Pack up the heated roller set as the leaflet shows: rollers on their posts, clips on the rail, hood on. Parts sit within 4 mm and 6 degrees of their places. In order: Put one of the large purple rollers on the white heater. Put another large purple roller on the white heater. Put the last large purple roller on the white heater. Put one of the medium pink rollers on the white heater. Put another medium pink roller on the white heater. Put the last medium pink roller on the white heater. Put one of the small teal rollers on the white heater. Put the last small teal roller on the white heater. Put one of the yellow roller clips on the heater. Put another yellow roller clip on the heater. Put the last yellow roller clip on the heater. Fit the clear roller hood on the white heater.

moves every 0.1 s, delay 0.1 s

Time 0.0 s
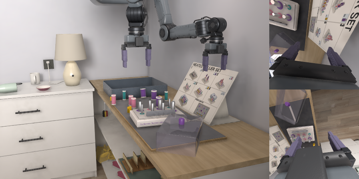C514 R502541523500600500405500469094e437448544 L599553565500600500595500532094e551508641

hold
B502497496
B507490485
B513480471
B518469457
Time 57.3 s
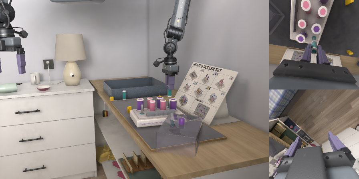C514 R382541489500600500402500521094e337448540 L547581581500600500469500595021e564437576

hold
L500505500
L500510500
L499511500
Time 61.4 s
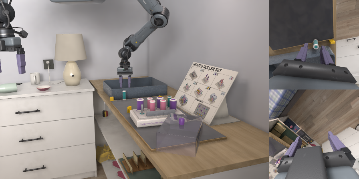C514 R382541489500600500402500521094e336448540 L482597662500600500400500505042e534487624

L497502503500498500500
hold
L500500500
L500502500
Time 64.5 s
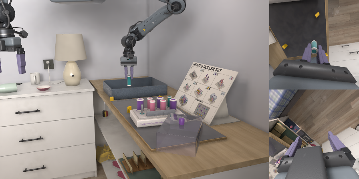C514 R382541489500600500402500521094e336448540 L493575619500600500400500503022e558465594

L514500448
L514500449
L514499449
L514499449
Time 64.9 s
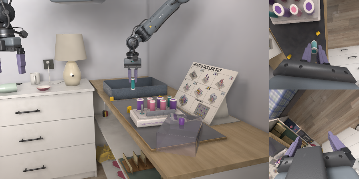C514 R382541489500600500402500521094e336448540 L498575598500600499400500503022e561457584

L514500449
L514501449
L514503449
L514506451
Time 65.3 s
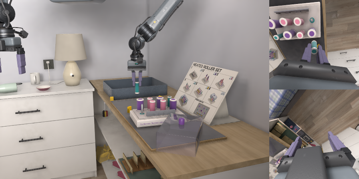C514 R382541489500600500402500521094e336448540 L504575576500600499400500503022e562451576

L511512461
L507516473
L503511486
hold
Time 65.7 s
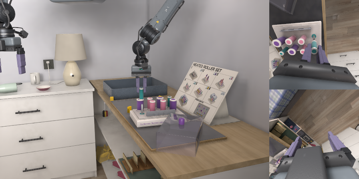C514 R382541489500600500402500521094e336448540 L508580558500600500400500503022e560454573

hold
hold
L501505501
L501510501
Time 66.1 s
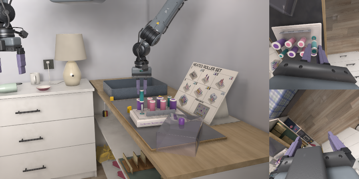C514 R382541489500600500402500521094e336448540 L508581557500600500400500503022e559456573

L500512501
L500512500
L501516500
L500520500
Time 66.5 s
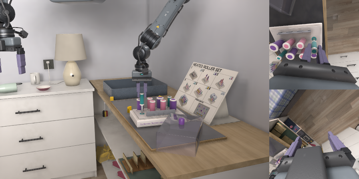C514 R382541489500600500402500521094e336448540 L509585557500600500400500503022e558459574

L500521500
L500520500
L500514501
L500507500500500500510
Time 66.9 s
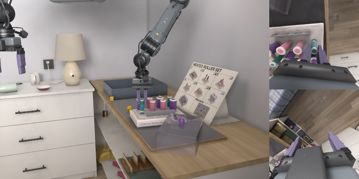C514 R382541489500600500402500521094e336448540 L509594557500600500400500503022e555465574

L500503500500500500509
L500501500
hold
hold
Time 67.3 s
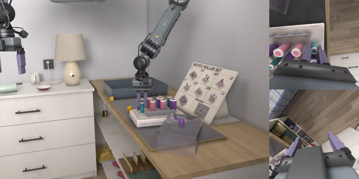C514 R382541489500600500402500521094e336448540 L509596557500600500400500503024e555467575

hold
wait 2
L500483501500499500503
L502467506500497500500
L509469521500494499500
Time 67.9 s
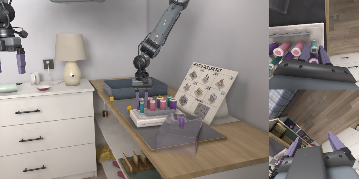C514 R382541489500600500402500521094e336448540 L508594558500600500400500503031e556465574

L513482539500492500500
L515495549500490500500
L516504551500489500500
L516508551500489500500
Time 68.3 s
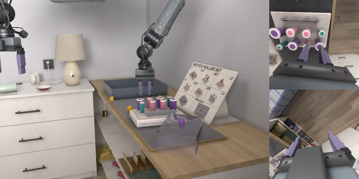C514 R382541489500600500402500521094e336448540 L515585574501600500401501489034e561453578

L517509552500490500500
L517510551500490500500
L516510551500490500500
L516510551500490500500
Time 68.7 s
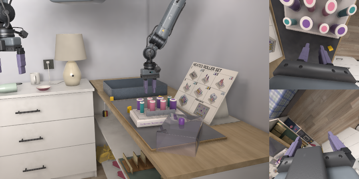C514 R382541489500600500402500521094e336448540 L522589597500600500404501473034e562455585

L516510551500490500500e496513516
L516510551500490500500
L516510550499489500500
L516510551500489500500
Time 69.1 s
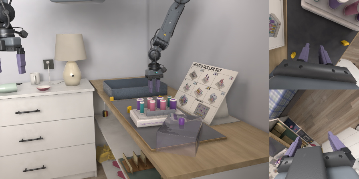C514 R382541489500600500402500521094e336448540 L529593616500600500408500460034e561459590

L516510551500490500500
L516511550500490500500
L516513549500490500500
L513515540500491500500
